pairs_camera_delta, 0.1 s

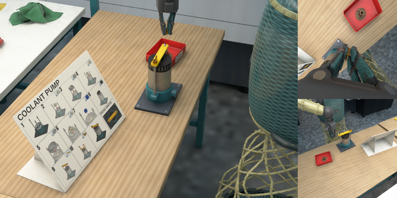R 71 -284 1828, 0 79 61, 99 -8 11, 12. Camera 1131, 0 -79 -61

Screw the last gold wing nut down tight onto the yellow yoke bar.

position x=-4 y=-3 z=-40 rotation rx=+0.5 ry=-7.5 rz=-5.8 grip=-12
